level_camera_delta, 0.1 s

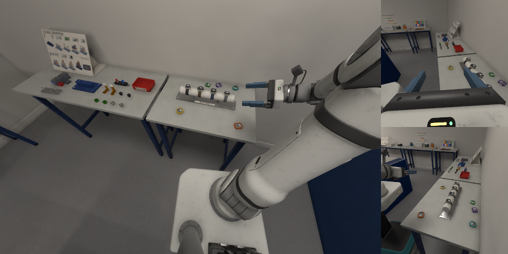R 235 363 406, -88 33 34, 35 -5 94, 96. Camera 680, 0 83 56, 100 0 0

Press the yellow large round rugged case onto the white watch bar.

R461516522493504492479
